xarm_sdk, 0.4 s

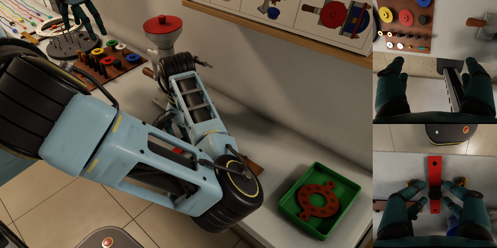R 381 -153 23, 0 0 -100, 5 100 0, 32, tips 19 -24 131, 19 24 131, -19 24 131, -19 -24 131. L 417 253 223, 0 0 -100, 0 -100 0, 112, tips 19 66 131, 19 -66 131, -19 -66 131, -19 66 131. Base. Camera -2 -539 595, 52 51 -69, 64 -76 -8
right.set_servo_cartesian([380.5, -152.9, 23.2, -179.8, -0.2, 176.9])
right.set_gripper_position(243)
right.move_thumb(18.7, -24.2, 131.4)
right.move_index(18.6, 24.0, 131.1)
right.move_middle(-18.6, 23.8, 131.5)
right.move_ring(-18.6, -23.8, 131.3)
left.set_servo_cartesian([417.1, 253.0, 222.7, 179.9, 0.1, 0.0])
left.set_gripper_position(850)
left.move_thumb(18.6, 66.1, 131.0)
left.move_index(18.6, -66.1, 131.0)
left.move_middle(-18.6, -66.1, 131.0)
left.move_ring(-18.6, 66.1, 131.0)
base.move(0.0, 0.0, 0.0)

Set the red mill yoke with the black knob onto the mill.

right.set_servo_cartesian([380.6, -152.8, 21.8, -179.9, -0.1, 176.9])
right.set_gripper_position(167)
right.move_thumb(18.7, -18.2, 131.3)
right.move_index(18.6, 19.0, 131.1)
right.move_middle(-18.6, 17.8, 131.5)
right.move_ring(-18.6, -17.8, 131.3)
left.set_servo_cartesian([417.2, 253.2, 222.6, 180.0, 0.1, 0.0])
base.move(0.0, 0.1, 0.0)
